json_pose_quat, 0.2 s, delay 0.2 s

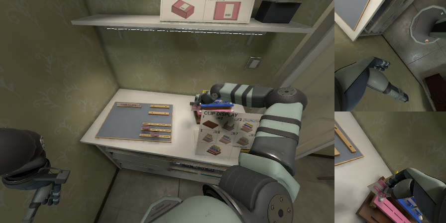R 545 -468 172, 8 -4 -100, 90 -42 9, 0, tips 13 33 104, 21 43 106, 5 44 105, -8 36 47. L 265 248 337, -71 44 -55, -62 0 79, 81, tips 13 10 103, 18 -89 104, 3 -90 105, -11 -90 102. Base. Head -26 47. Camera 125 -37 717, 61 -29 -73, -43 -90 0
{"right": {"position": [0.545, -0.468, 0.172], "rotation": [0.039, 0.843, 0.535, 0.022], "gripper": 0.000, "thumb": [0.013, 0.033, 0.104], "index": [0.021, 0.043, 0.106], "middle": [0.005, 0.044, 0.105], "ring": [-0.008, 0.036, 0.047]}, "left": {"position": [0.265, 0.248, 0.337], "rotation": [0.156, 0.550, -0.688, -0.447], "gripper": 0.081, "thumb": [0.013, 0.010, 0.103], "index": [0.018, -0.089, 0.104], "middle": [0.003, -0.090, 0.105], "ring": [-0.011, -0.090, 0.102]}, "base": [0.000, 0.000, 0.000], "head": [-0.449, 0.821]}

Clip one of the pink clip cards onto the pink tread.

{"right": {"position": [0.524, -0.559, 0.163], "rotation": [0.035, 0.835, 0.549, 0.019], "thumb": [0.013, 0.042, 0.101], "index": [0.019, 0.038, 0.104], "middle": [0.005, 0.041, 0.104]}}
